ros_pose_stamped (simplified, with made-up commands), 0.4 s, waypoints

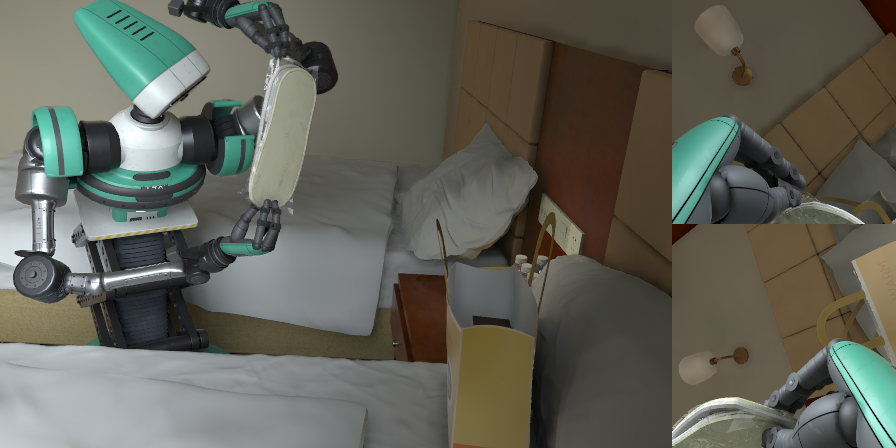R 566 115 401, 7 44 90, 92 31 -23, 9, tips 14 28 126, 25 50 126, 7 53 127, -10 41 61, -21 40 55. L 528 147 691, 59 32 -74, -66 -35 -67, 0, tips 15 -43 125, 26 -51 126, 6 -48 125, -10 -43 56, -22 -42 51. Camera 1709 -420 819, -81 49 -34, 50 86 5
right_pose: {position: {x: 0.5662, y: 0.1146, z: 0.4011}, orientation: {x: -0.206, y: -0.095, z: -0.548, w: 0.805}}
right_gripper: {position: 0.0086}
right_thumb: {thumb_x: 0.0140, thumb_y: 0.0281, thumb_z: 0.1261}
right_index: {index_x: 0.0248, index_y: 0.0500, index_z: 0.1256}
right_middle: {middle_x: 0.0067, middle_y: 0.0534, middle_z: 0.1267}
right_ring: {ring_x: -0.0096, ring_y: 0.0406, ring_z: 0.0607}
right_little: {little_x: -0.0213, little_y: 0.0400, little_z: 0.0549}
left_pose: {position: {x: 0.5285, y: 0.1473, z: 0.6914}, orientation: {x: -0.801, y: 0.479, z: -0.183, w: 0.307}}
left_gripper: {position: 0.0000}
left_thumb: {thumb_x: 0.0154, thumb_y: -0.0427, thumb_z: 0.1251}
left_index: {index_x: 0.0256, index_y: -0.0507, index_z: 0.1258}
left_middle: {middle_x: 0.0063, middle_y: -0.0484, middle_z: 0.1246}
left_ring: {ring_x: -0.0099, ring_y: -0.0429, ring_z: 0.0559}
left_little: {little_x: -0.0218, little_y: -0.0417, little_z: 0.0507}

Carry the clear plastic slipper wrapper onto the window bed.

right_pose: {position: {x: 0.5676, y: 0.1140, z: 0.3931}, orientation: {x: -0.207, y: -0.094, z: -0.548, w: 0.805}}
right_gripper: {position: 0.0000}
right_thumb: {thumb_x: 0.0151, thumb_y: 0.0412, thumb_z: 0.1231}
right_index: {index_x: 0.0232, index_y: 0.0456, index_z: 0.1241}
right_middle: {middle_x: 0.0064, middle_y: 0.0488, middle_z: 0.1240}
right_ring: {ring_x: -0.0097, ring_y: 0.0407, ring_z: 0.0613}
right_little: {little_x: -0.0210, little_y: 0.0400, little_z: 0.0548}
left_pose: {position: {x: 0.5278, y: 0.1470, z: 0.6922}, orientation: {x: -0.801, y: 0.479, z: -0.184, w: 0.307}}
left_gripper: {position: 0.0001}
left_thumb: {thumb_x: 0.0193, thumb_y: -0.0800, thumb_z: 0.1053}
left_index: {index_x: 0.0184, index_y: -0.0327, index_z: 0.1168}
left_middle: {middle_x: 0.0041, middle_y: -0.0334, middle_z: 0.1150}
left_ring: {ring_x: -0.0102, ring_y: -0.0424, ring_z: 0.0561}
left_little: {little_x: -0.0213, little_y: -0.0415, little_z: 0.0510}
